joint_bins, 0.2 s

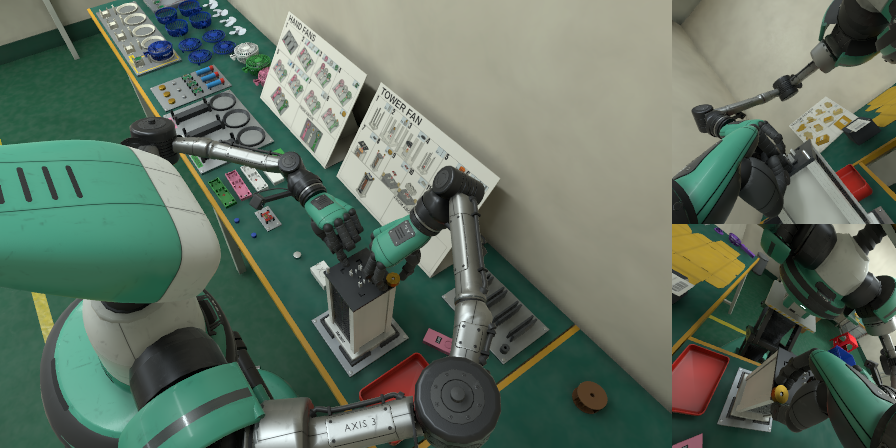R joints 105 31 -92 84 132 -105 -106, 426 -90 248, 1 1 -100, -96 27 0, 25, tips 15 26 124, 24 67 126, 6 66 125, -10 40 66, -22 39 60. L joints 62 61 -66 121 146 -36 -77, 378 -1 239, 0 -71 -71, 2 71 -71, 0, tips 21 -44 80, 17 -51 125, 6 -43 75, -10 -40 66, -22 -39 60. Torso joints 246. Base. Camera 117 -419 985, 31 53 -79, 83 -55 -4

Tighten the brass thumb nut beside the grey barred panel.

130 131 123 130 132 137 139 42 128 129 128 128 127 128 128 128 128 128 128 128 128 128 128 126 128 128 127 128 128 126 0 128 128 128 128 128 128 128 128 128 128 128 128 128 128 128 130 128 128 128
